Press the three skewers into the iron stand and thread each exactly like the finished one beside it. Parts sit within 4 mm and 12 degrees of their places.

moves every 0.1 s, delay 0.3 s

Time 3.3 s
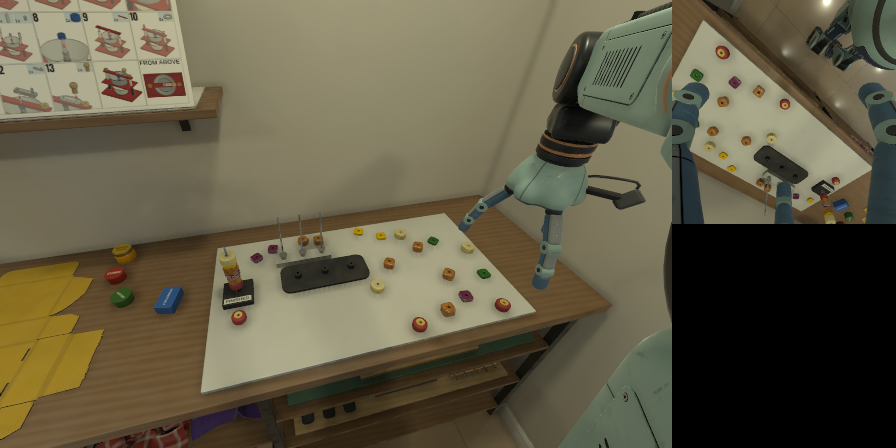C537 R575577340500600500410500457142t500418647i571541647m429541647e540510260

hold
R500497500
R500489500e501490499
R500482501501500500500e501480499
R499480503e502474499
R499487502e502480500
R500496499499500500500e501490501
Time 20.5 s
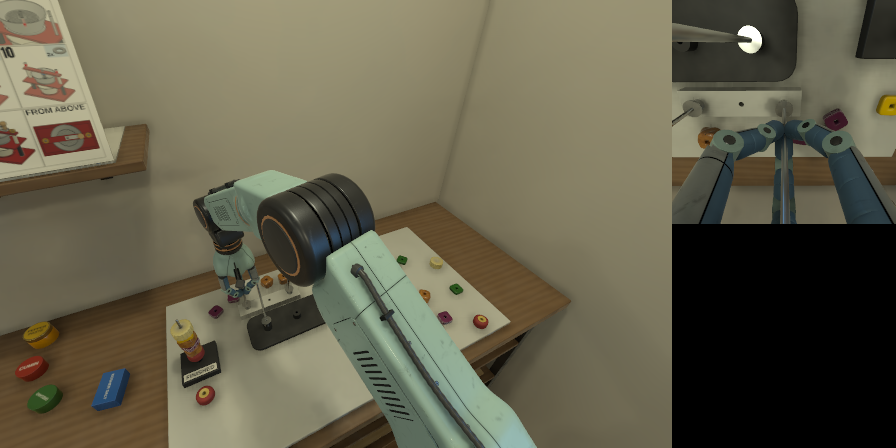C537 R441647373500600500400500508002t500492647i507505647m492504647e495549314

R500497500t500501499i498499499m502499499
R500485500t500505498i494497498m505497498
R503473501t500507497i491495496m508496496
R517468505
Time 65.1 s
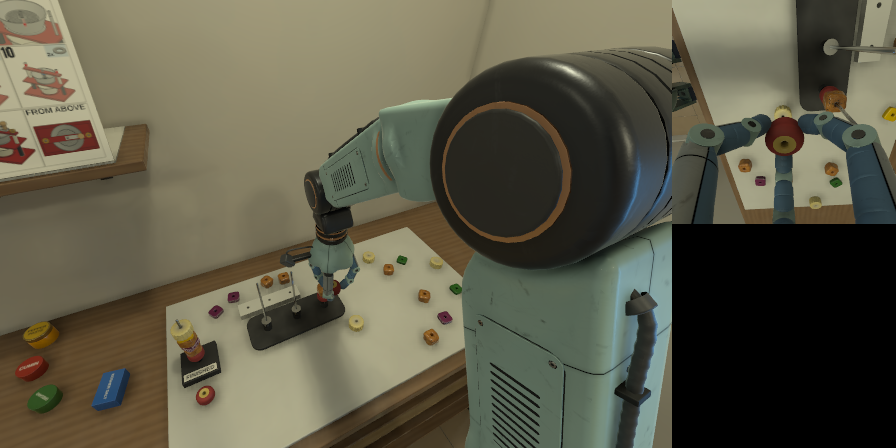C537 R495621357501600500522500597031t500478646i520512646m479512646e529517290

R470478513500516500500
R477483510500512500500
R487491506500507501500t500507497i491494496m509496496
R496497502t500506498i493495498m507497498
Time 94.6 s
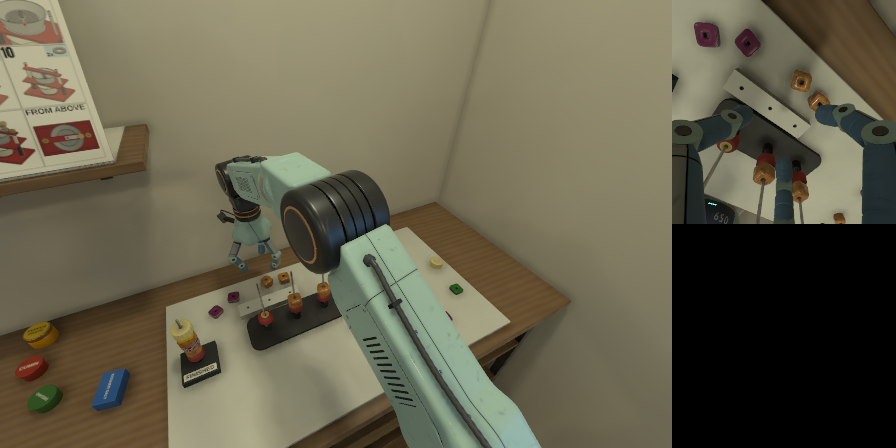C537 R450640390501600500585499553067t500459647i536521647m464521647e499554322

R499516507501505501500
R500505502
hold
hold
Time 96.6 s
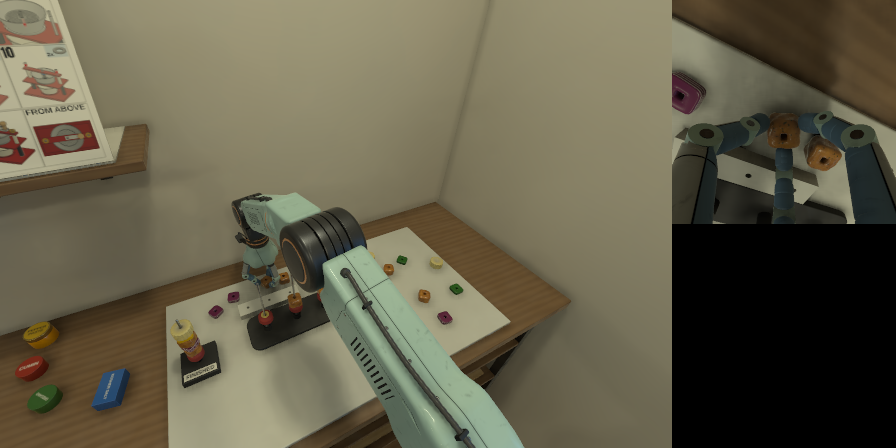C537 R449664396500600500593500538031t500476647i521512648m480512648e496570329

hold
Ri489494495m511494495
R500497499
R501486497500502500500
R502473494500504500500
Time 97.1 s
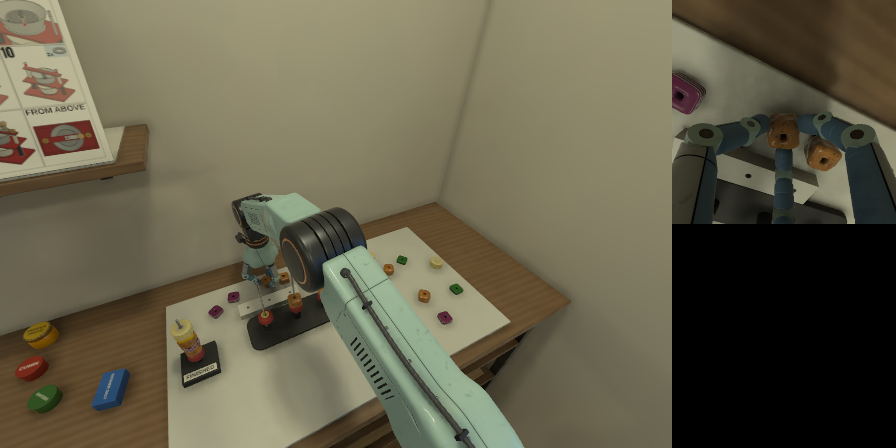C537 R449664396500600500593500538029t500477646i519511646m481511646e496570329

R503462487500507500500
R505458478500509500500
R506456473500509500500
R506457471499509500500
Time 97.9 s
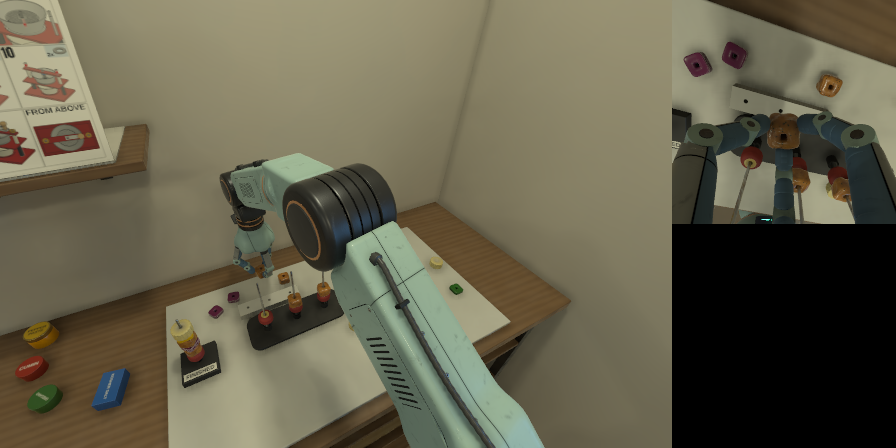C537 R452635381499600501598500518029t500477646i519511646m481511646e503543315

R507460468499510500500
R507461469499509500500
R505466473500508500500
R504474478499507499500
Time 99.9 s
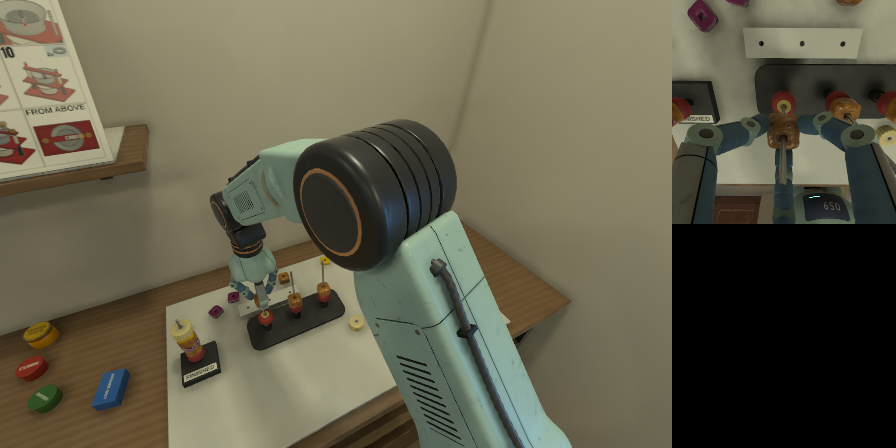C537 R457641358500600500600500493029t500477646i519511646m481511646e507532304

R500502500
hold
hold
Rt500506498i493495497m508495497
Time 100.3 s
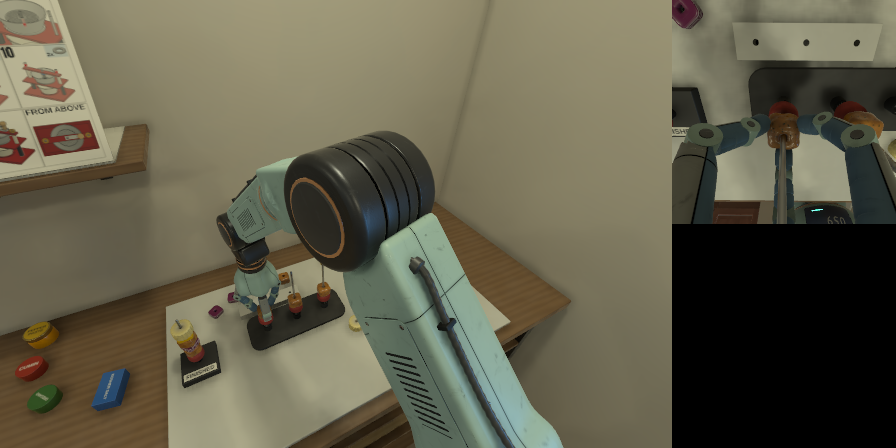C537 R457646358500600500600500493029t500477646i519511646m481511646e505533305

R500501500t500502499i497498499m503498499
Rt500499500i501501500m499501500
R500497500t500497500i503502500m497502500
R500484499t500495500i504503500m496503500
R500469499t500492500i507504500m492504500
R500456499t500494500m494503500
R500450500t500497500i504502500
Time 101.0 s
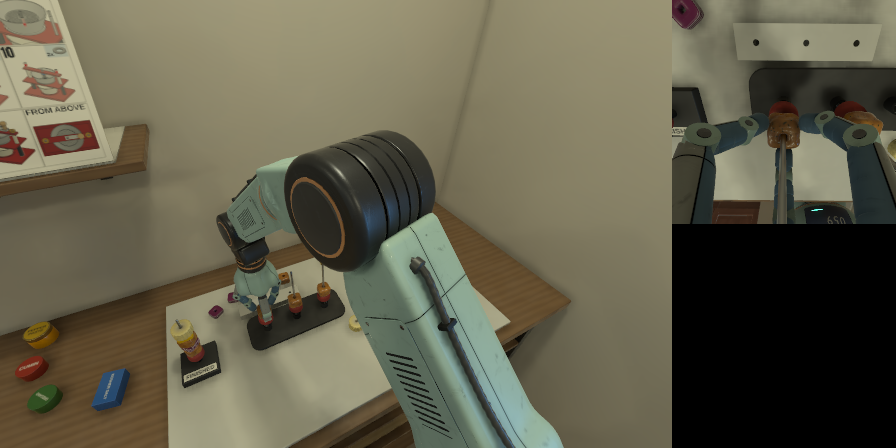C537 R457644358500600500600500493035t500474646i522513647m478513647e506532304

R497446503500497500500
R492451506500494500500
R478478513499489499500
R464506520499486499500
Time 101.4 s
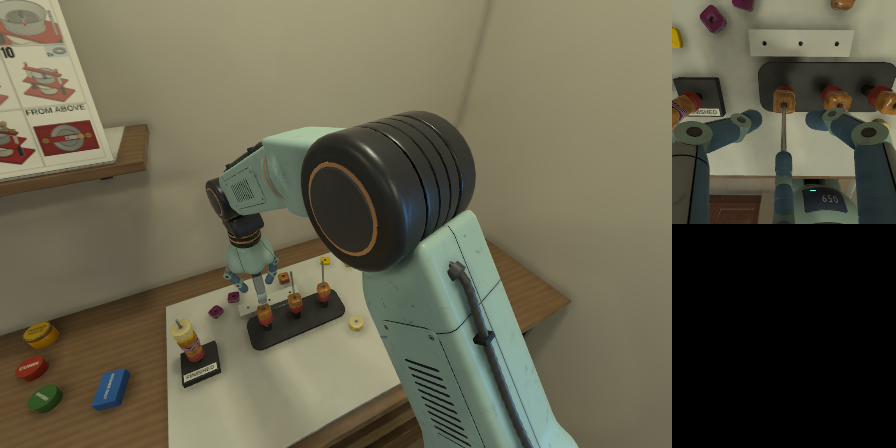C537 R457622359500600501600500495048t500468646i528516647m473516647e511526298

R458527521500485500500
R461536517500484500500
R463541512500484500500
R464543510501484501500
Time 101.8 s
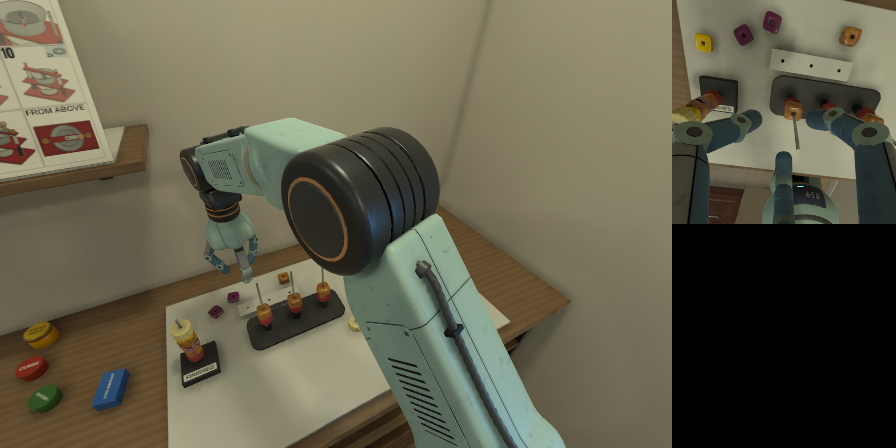C537 R444621365500600500599500514048t500468646i528516647m472516647e503535305

R465544507501484501500
R467545505500484501500
R472540503500487501500
R479531500501490501500
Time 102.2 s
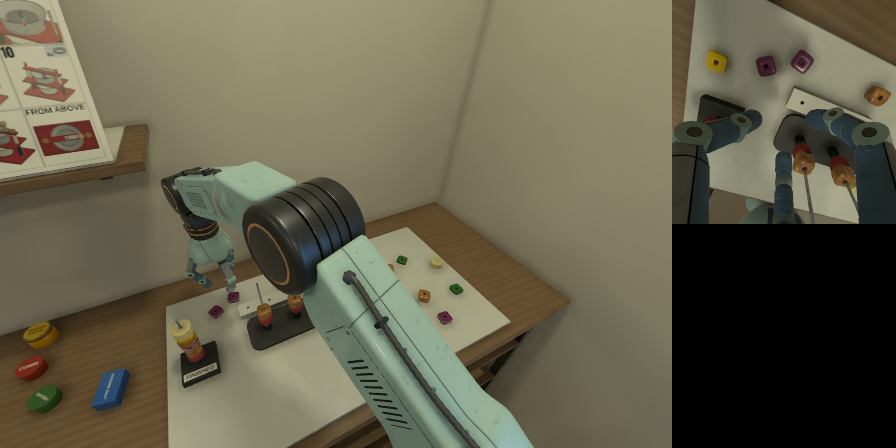C537 R428639370501600500593499537048t500468646i528516647m472516647e489553312

R489518499501494501500
hold
hold
R500500501500500500500
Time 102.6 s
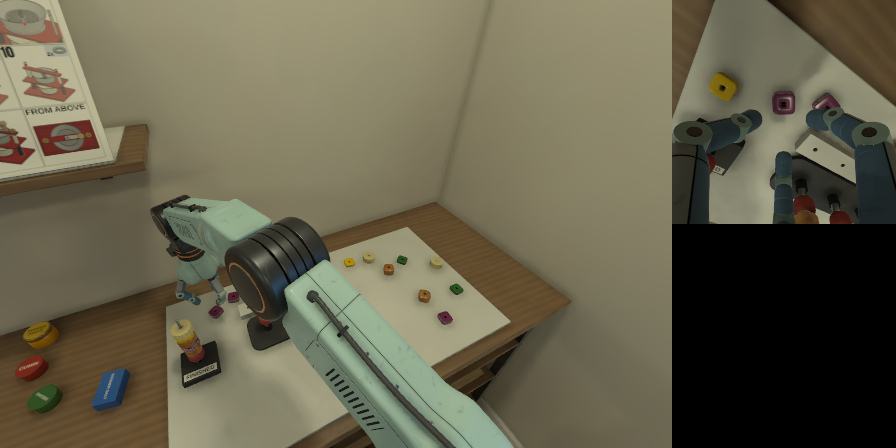C537 R419652370500600500586500551048t500468646i528516647m472516647e482566315

hold
R500500500
R500502500
R500514500
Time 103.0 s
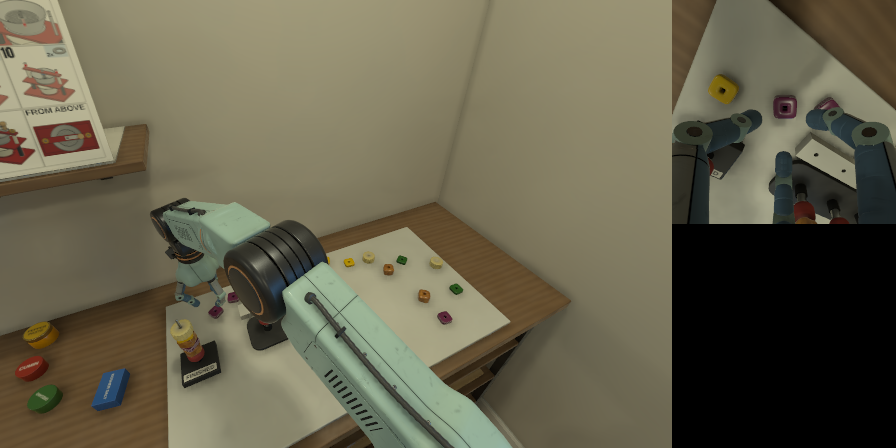C537 R419652371500600500586500552048t500468646i528516647m472516647e482567315

R500527500
R500530500500501500500
R500525500
R501517500
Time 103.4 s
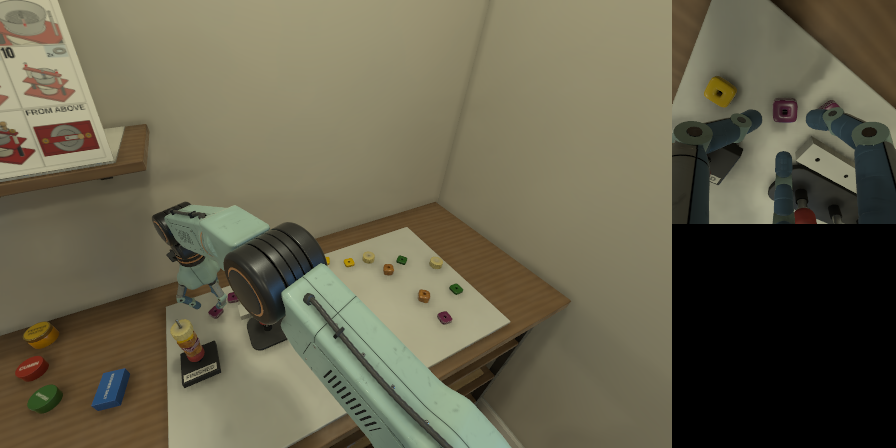C537 R419658371500600500586500552048t500468646i528516647m472516647e481569316

R500511500
hold
R500502500
hold
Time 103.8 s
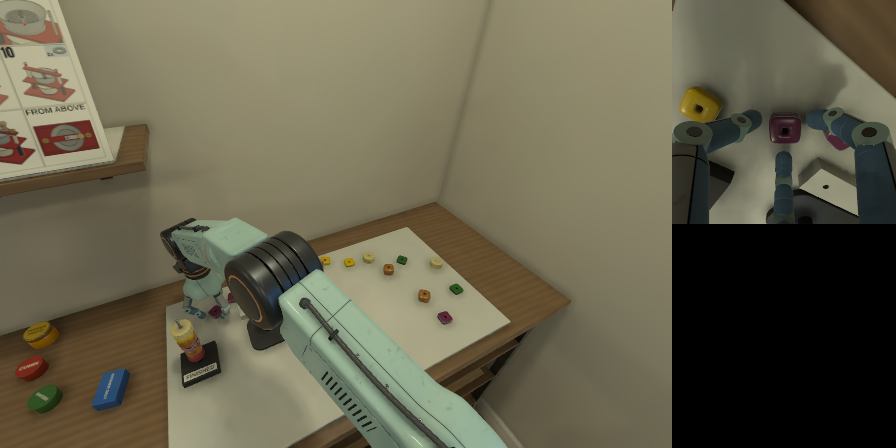C537 R419666371500600500586500551048t500468646i528516647m472516647e480573317

hold
Rt500505500i496497500m505498500
hold
R499500500t500505500i496497500m505498500
Rt500505500i495498500m505497500
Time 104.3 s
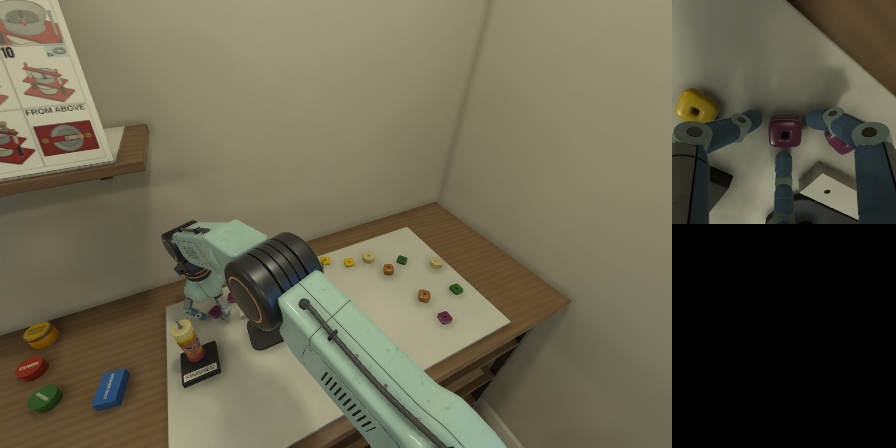C537 R419667371500600500586500551046t500469646i527516647m473515647e480573317

Rt500505500i495498500m504497500
Rt500505500i495498500m504497500
Rt500499500i500499500m502499500
Rt500503499i496497498m505497498
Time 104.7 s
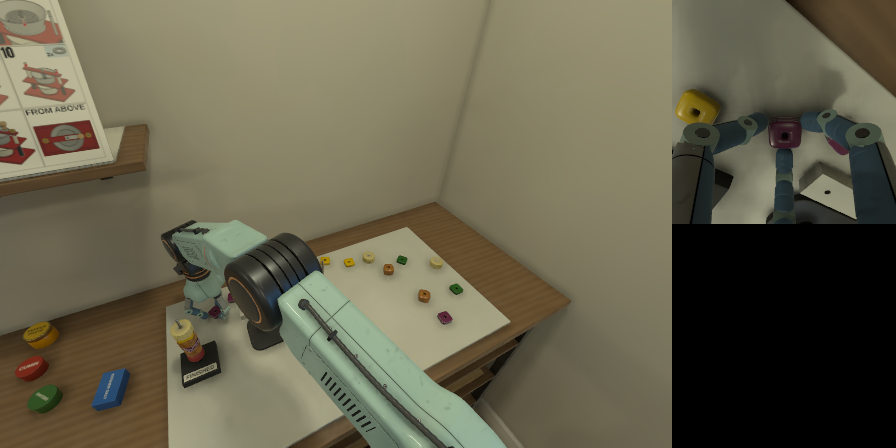C537 R419667371500600500586500551034t500476647i522513647m479512647e480573317

R500500501t500506497i491495496m509495496
Rt500510496i488494494m511493494
Ri489494495
Rm510494495
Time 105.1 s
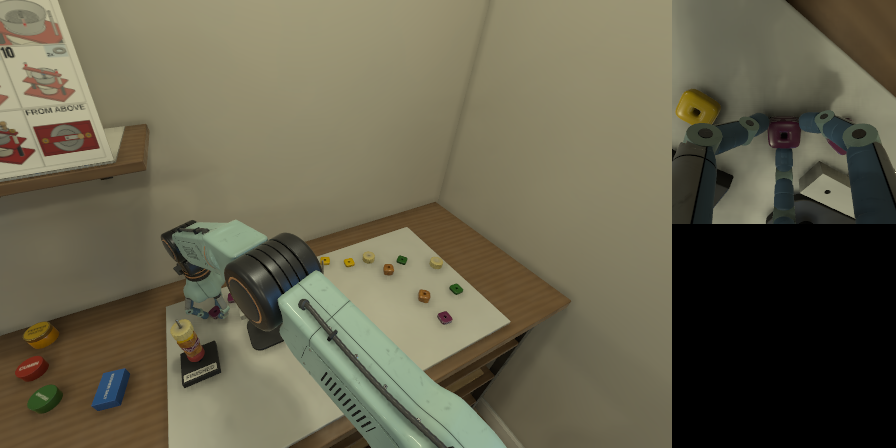C537 R419667371500600500586500551031t500476647i521512647m480511647e480573317

R501498499
R503486499500502500500m510495496
R506472498500505500500
R514462495500509500500
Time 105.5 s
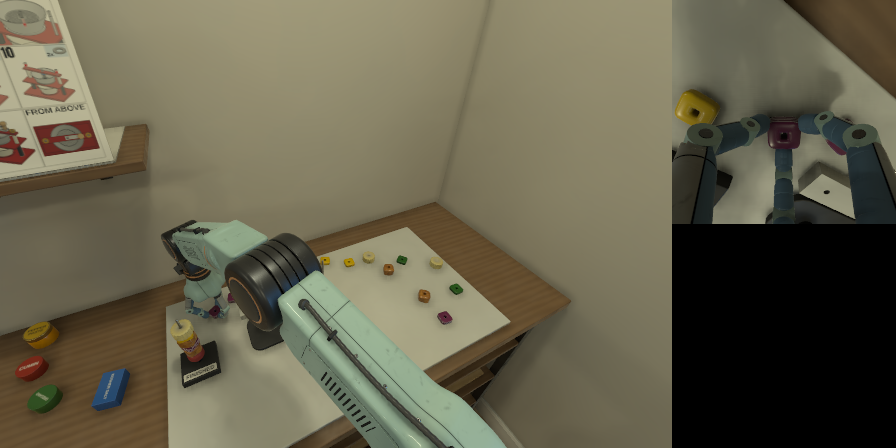C537 R419667371500600500586500551030t500477646i520512646m481511646e480573317

R521457492500512500500
R525456491500513500500
R526456491499513499500
R527457491499513499500
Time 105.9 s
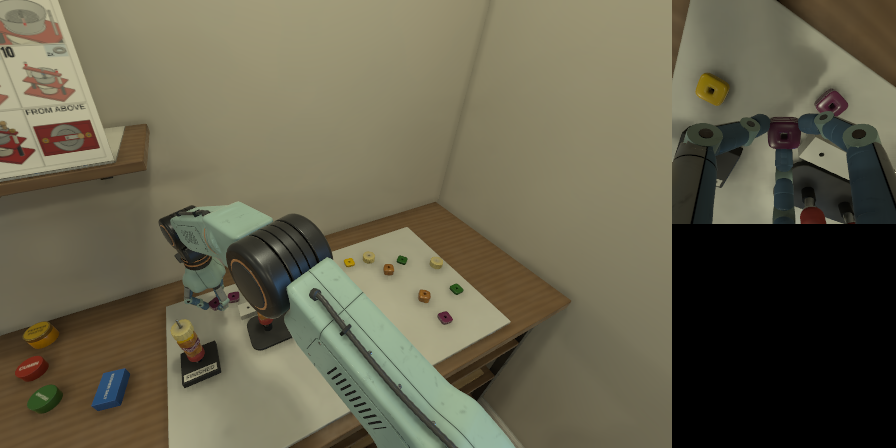C537 R424651369499600501592500540030t500477646i520512646m481511646e486559314

R528459491499513499500
R530460490499513500500
R532460489500513500500
R533461488500513499500
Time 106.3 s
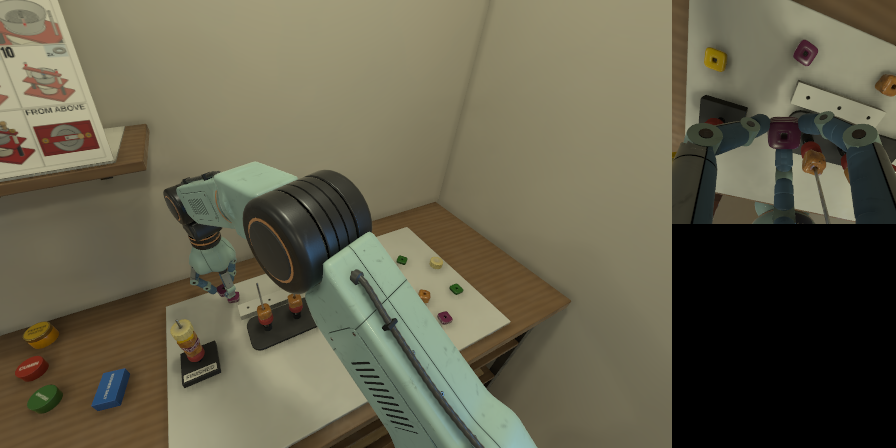C537 R436632365500600500598500521030t500477646i520512646m481511646e496542307

R533464489499512499500
R530471490499511499500
R524478492500509499500i490493496
R514488495
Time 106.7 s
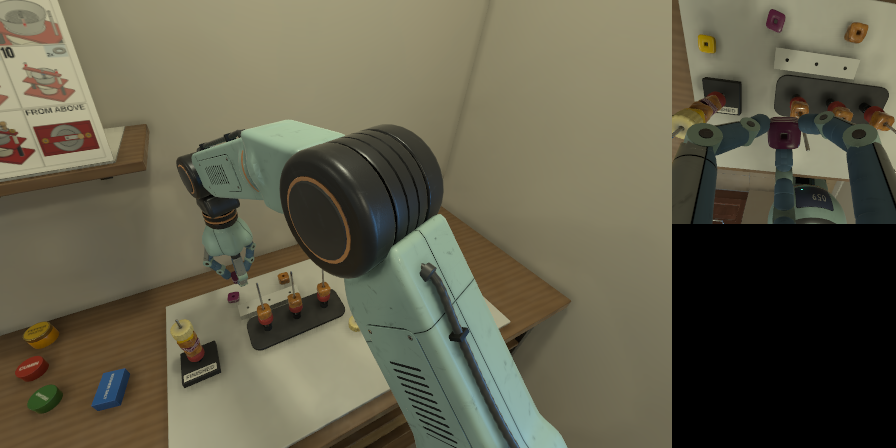C537 R451615360500600500600500501030t500477646i520512646m481511646e509528299

hold
R500500501
hold
R500503500
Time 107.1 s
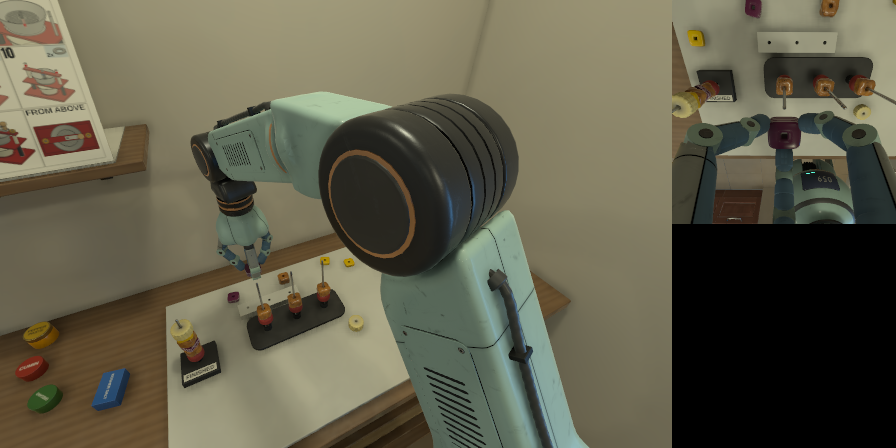C537 R457609357500600501600500493030t500477646i521512646m481511646e514523295

R499518501
R498531503
R498530503
R499524501
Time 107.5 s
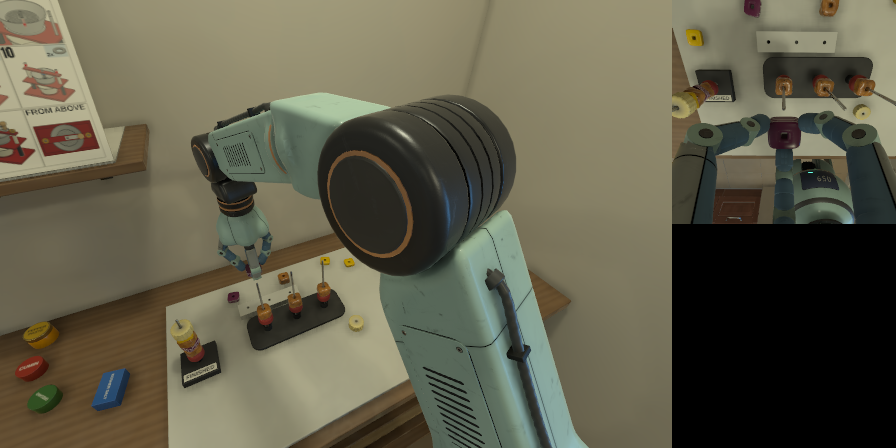C537 R457613358500600500600500493030t500477646i521512646m481511646e513524296

R500527500
R500536500
R500542501
R500541501
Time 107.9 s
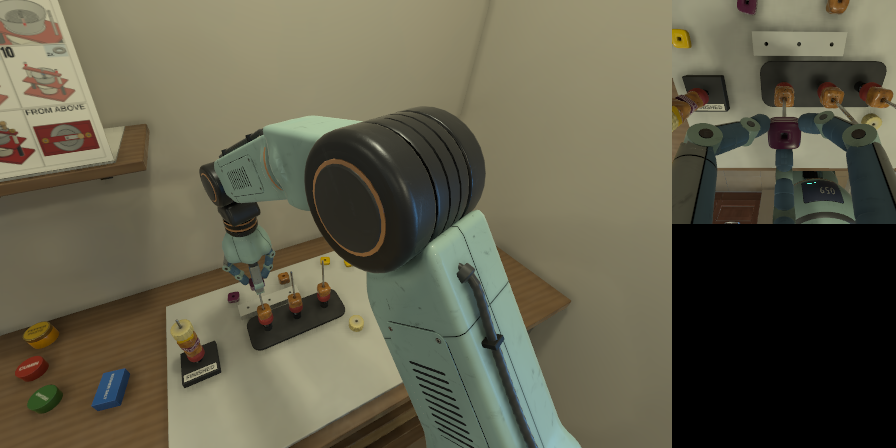C537 R457625358500600500600500493030t500477646i521512646m481511646e510527299

R500530500
R500518500
R500508500
hold
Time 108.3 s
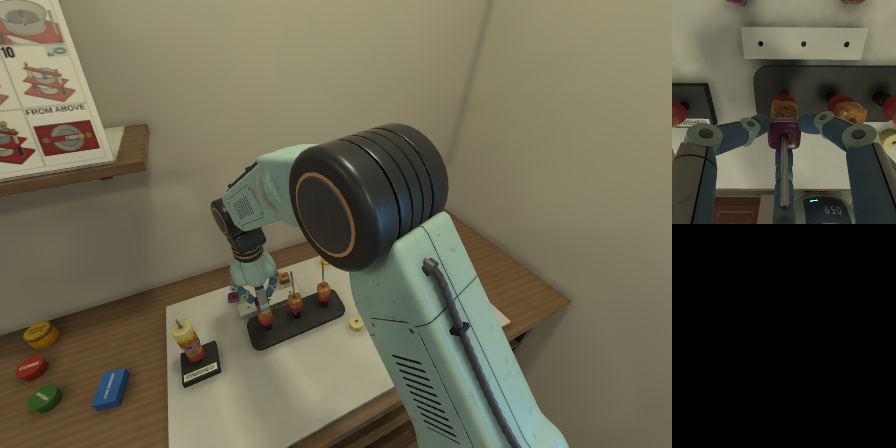C537 R457642358501600500600499493030t500477646i520512646m481511646e506532304

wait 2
R500500501t500504499i495496498m505497498
R500501501t500501500i499500500m501500500
Rt500498500i502501500m498501500
R500497500t500496500i504502500m497502500
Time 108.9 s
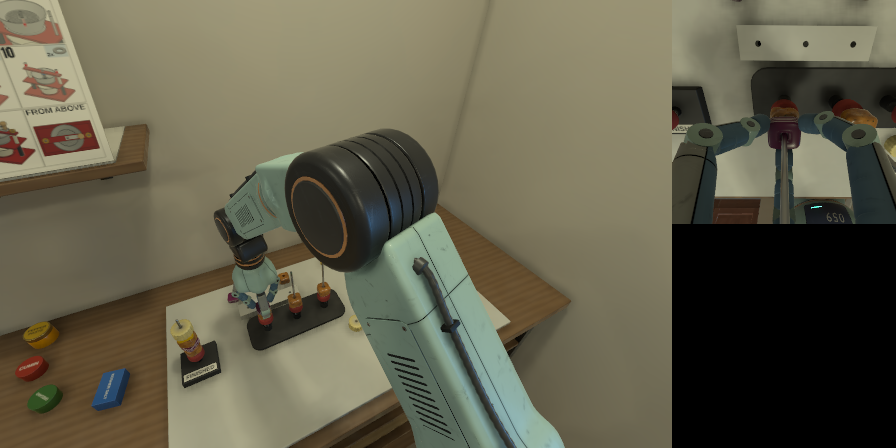C537 R457644358500600500600500493030t500477646i520512646m481511646e506533304

R500486500t500492500i507503500m493504500
R500472500i506503500
R500460499t500496500i504502500
R499454500
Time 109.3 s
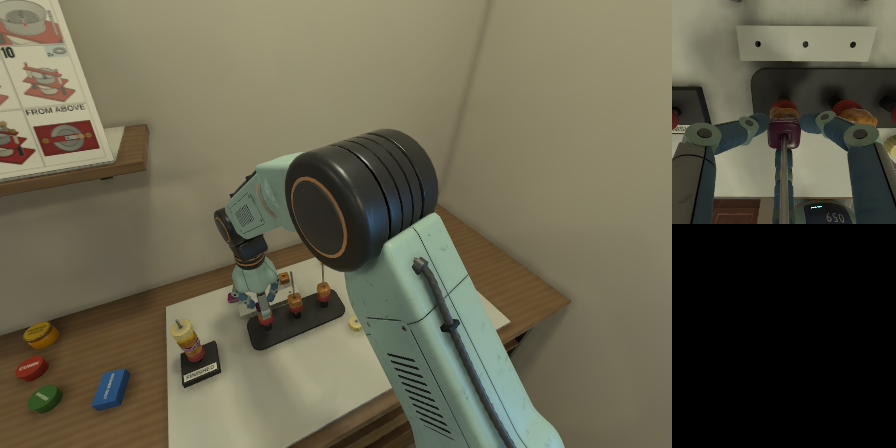C537 R457642358500600500600500493036t500474646i523513647m478513647e507532303

R496454503499497500500
R491463508499492500500
R481482516500488500500
R472502523500484500500
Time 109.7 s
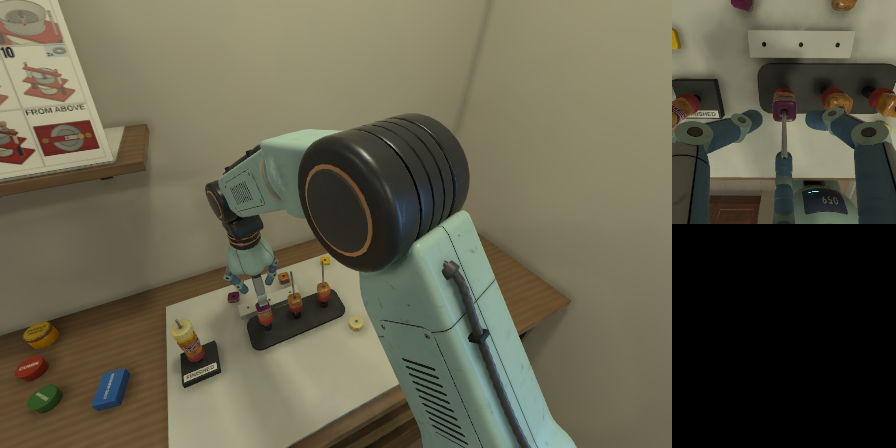C537 R456625359500600500600500494048t500468647i528516647m473516647e511527299

R470517525500483500500
R472523523500483500500
R474526521501482500500
R476529520501482500500
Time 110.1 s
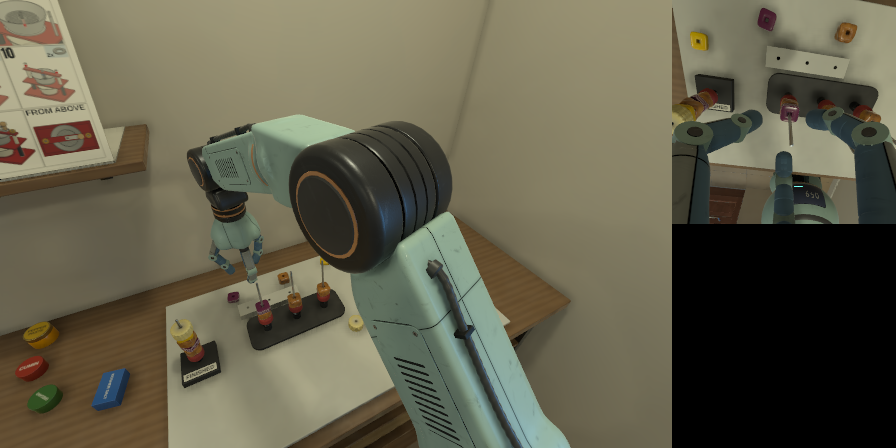C537 R447619366500600500599500514048t500468647i528516647m472516647e503535306

R477532519500483501500
R479534517500483501500
R481536516501482501500
R484536513501483501500
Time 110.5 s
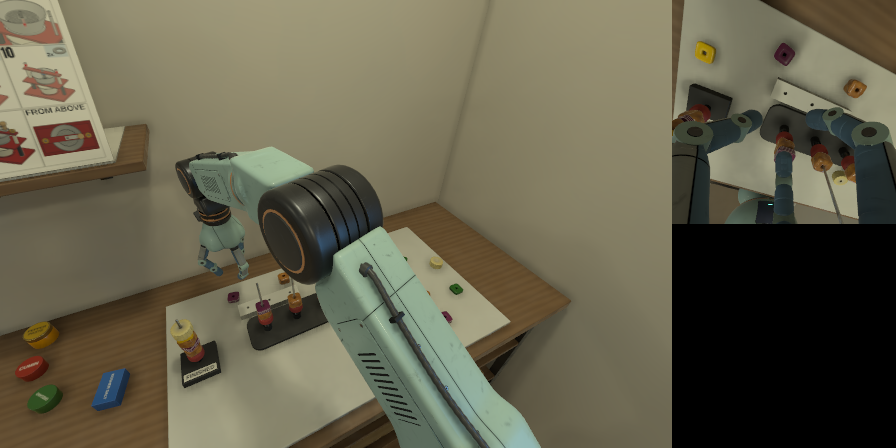C537 R436631376501600500592499540048t500468647i528516647m472516647e493551315

R489533509501485500500
R493527506501488500500
R496514503500494501500
R499505501
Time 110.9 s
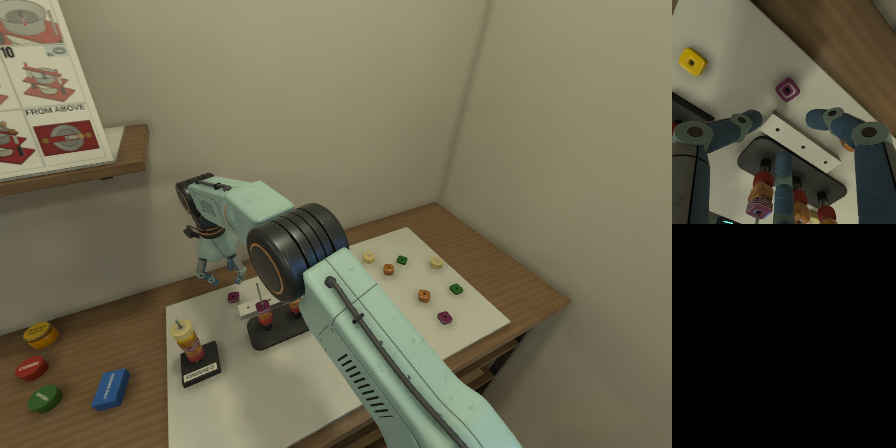C537 R429647382500600500578500562048t500468647i528516647m472516647e487567320

R501500500500500500500
hold
R500502500
R500514500
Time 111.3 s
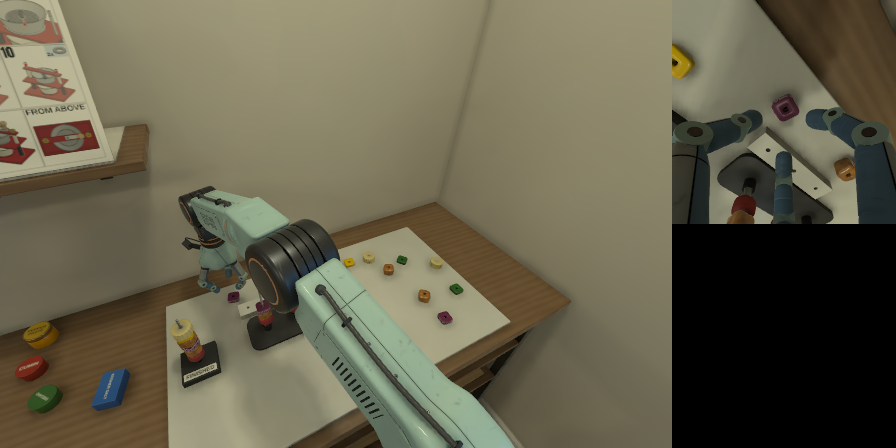C537 R427652383500600500573500568048t500468647i528516647m472516647e486570321

R500527501
R500530501
R500526500
R499517499
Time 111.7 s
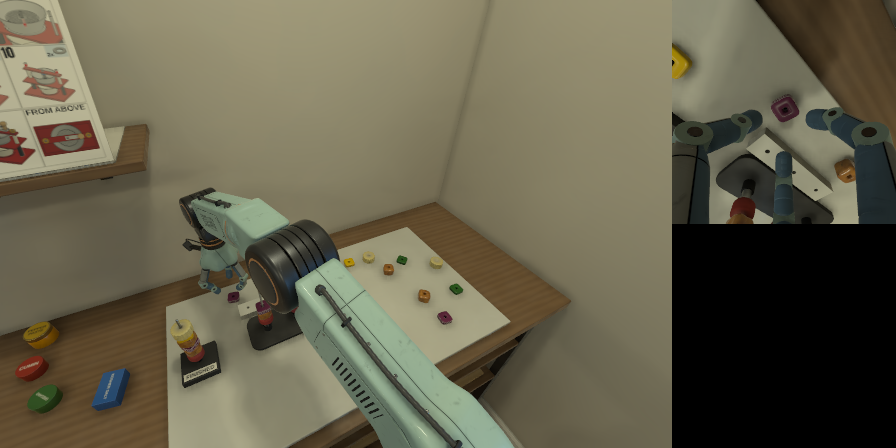C537 R428656383500600500573500568048t500468647i528516647m472516647e485573322

R500511499
R500505500
hold
hold
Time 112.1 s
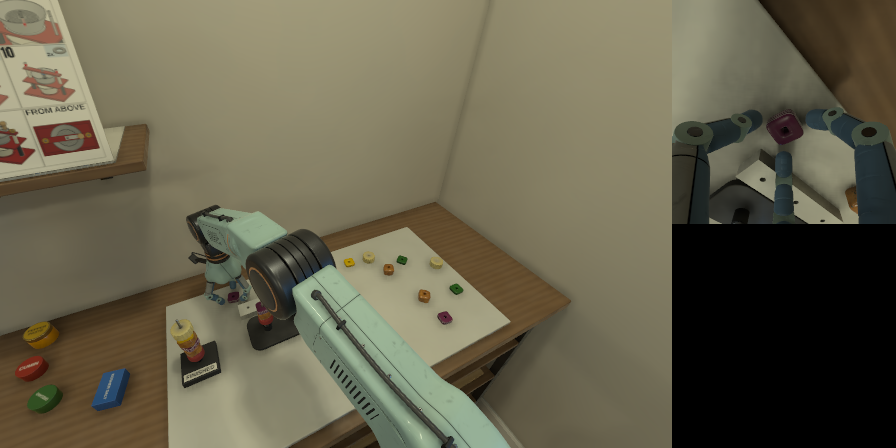C537 R427666383500600500573500568048t500468647i528516647m472516647e484577323

R500500501t500505500i495498500m505497500
hold
Rt500505500i495498500
Rt500505500i496497500m505497500
Rt500505500i496497500m505497500
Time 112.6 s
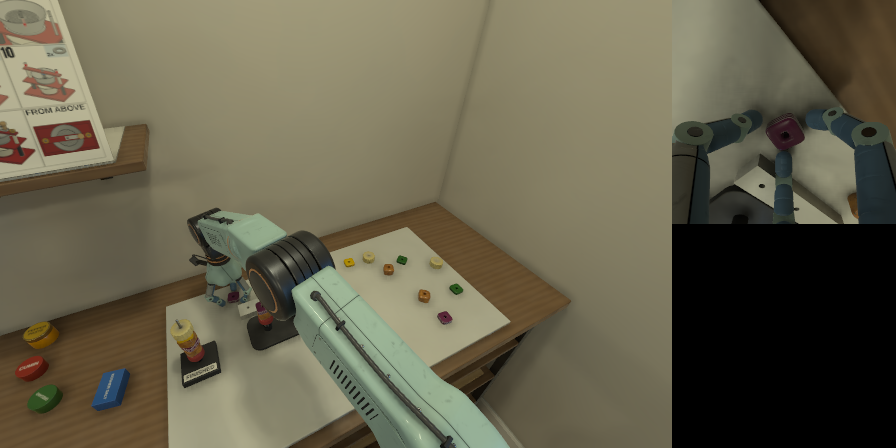C537 R427667383500600500573500568044t500471647i526515647m474515647e484577323

Rt500505500i496497500m505497500
Rt500499500i495497500m501500500
Rt500502499i497499499m504498498
Rt500506498i494496497m508495497
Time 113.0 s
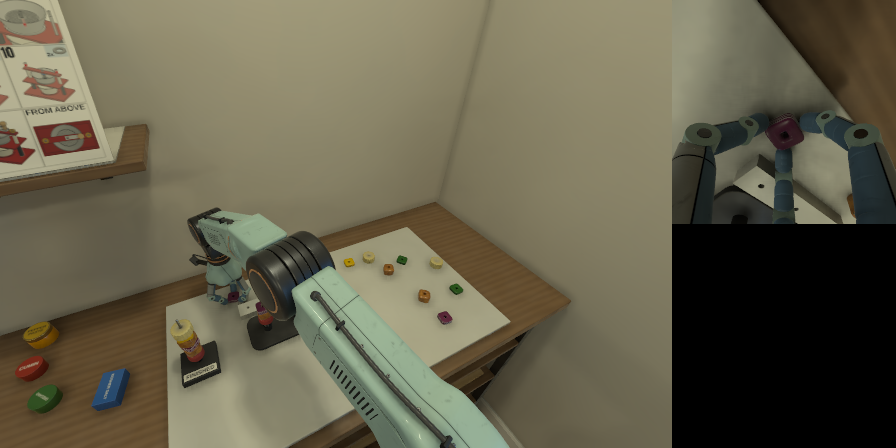C537 R427667383500600500573500568033t500476647i521512647m478512647e484577323

Rt500510497i491495496m512493495
Rt500507497i493496496m509494496
hold
R501498500
R502487499i493496497
